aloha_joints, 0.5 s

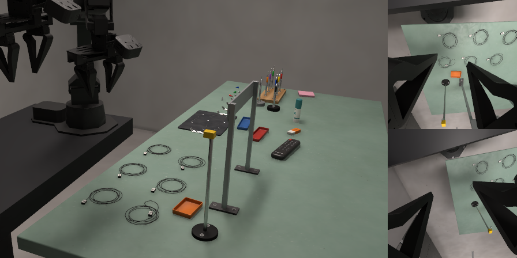R joints 61 24 35 3 120 61, 269 -82 359, -2 4 -100, -2 100 4, 66. L joints 54 22 54 0 108 33, 320 108 281, -4 7 -100, 36 93 5, 49. Camera 771 -713 541, -25 90 -35, 96 28 5
[0.950, 0.389, 0.948, -0.007, 1.880, 0.579, 0.74, 1.058, 0.426, 0.607, 0.044, 2.087, 1.062, 1.00]

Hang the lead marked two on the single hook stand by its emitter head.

[0.898, 0.533, 0.958, -0.024, 1.737, 0.169, 0.37, 1.058, 0.426, 0.607, 0.044, 2.087, 1.062, 1.00]
